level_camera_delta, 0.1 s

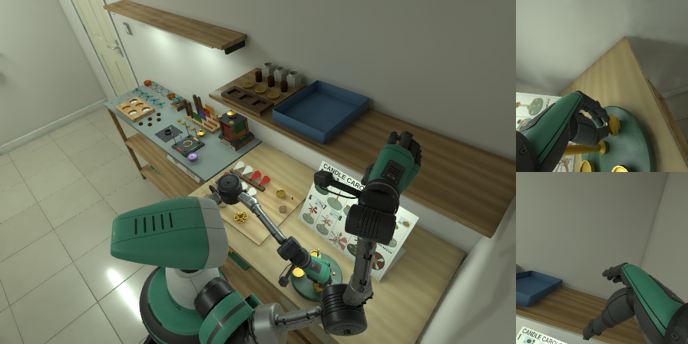R 226 456 482, 18 64 75, 58 -68 45, 96, tips 15 -12 123, 21 106 124, 4 106 125, -13 107 122, -28 104 102. L 126 1065 495, 8 98 16, -90 0 44, 4, tips 14 -37 124, 24 -56 125, 6 -56 125, -10 -40 66, -21 -39 60. Base. Camera 1133, -6 70 71, 100 9 0

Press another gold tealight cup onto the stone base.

R500500500i500500500m500500500r500500500 L499506497500500500501t500500500i500500500m500500500r500500500l500500500 B500500500
